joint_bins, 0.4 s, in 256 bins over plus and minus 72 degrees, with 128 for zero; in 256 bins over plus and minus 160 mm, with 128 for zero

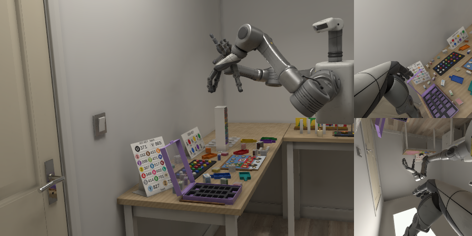R joints 77 40 -53 88 5 41 -44, 625 85 665, 26 70 67, -72 60 -35, 104, tips 9 -10 133, 25 112 135, 6 113 135, -11 113 131. L joints -17 85 62 130 96 -96 32, 394 515 455, 0 0 -100, -100 0 0, 104, tips 9 10 133, 25 -112 135, 7 -113 135, -11 -113 131. Torso joints 750. Base. Camera -243 2040 609, 49 -86 -16, -87 -49 -6

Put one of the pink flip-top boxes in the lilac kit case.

122 137 131 137 188 101 126 255 128 128 128 128 128 128 128 128 128 128 128 128 128 128 128 128 128 128 128 255 128 128 128 128 128 128 128 128 128 128 128 128 127 128 128 128
